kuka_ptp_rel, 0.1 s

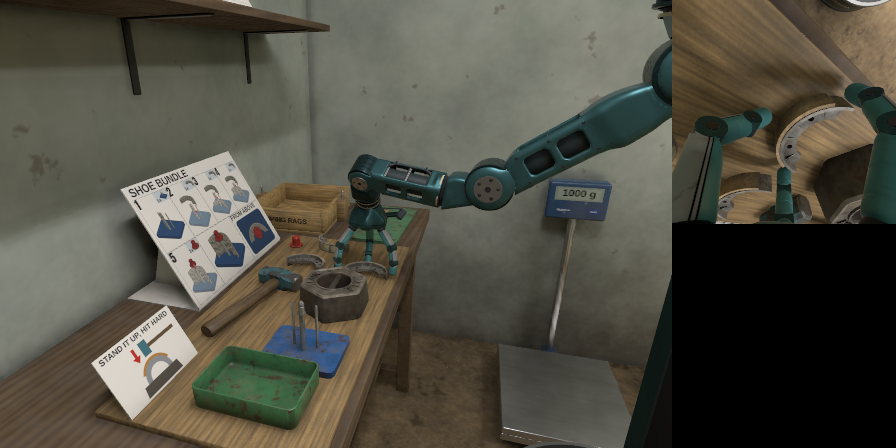R joints 22 47 51 -31 -89 -106, 572 -239 32, 2 14 -99, 13 98 14, 99, tips 0 -23 153, 65 37 152, -65 37 152. Torso joints 645. Base. Camera 593 744 501, 5 -94 -35, -100 -5 -2

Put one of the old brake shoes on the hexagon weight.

GRIP(64.9)
SET_thumb({thumb_x 0.0, thumb_y 4.0, thumb_z -1.0})
SET_index({index_x -10.0, index_y -6.0, index_z 2.0})
SET_middle({middle_x 10.0, middle_y -6.0, middle_z 2.0})
